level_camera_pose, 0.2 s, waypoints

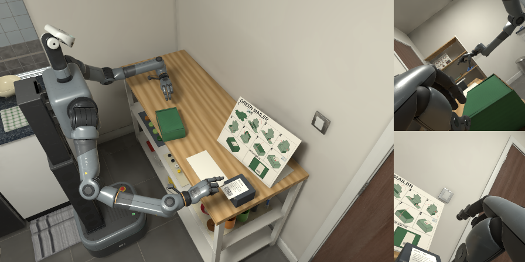R 79 1080 718, 70 60 39, 60 -79 15, 66, tips 17 -11 123, 28 100 126, 6 44 75, -13 40 67. L -186 1138 1420, 20 77 -60, -26 63 73, 19, tips 17 -29 123, 25 -65 124, 6 -66 124, -13 -40 66. Base. Camera 2113, 0 71 70, 100 0 0
R520770430570560539560421515066t500500500i500500500m500500500r500500500 L454785605520577440474563573019t500500500i500500500m500500500r500500500 B500500500

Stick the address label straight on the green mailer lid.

R520772430571558539559420512060t500505501i500498500m500500499r500500499 L458780605516587454469549582018t500499500m500501500r500500501
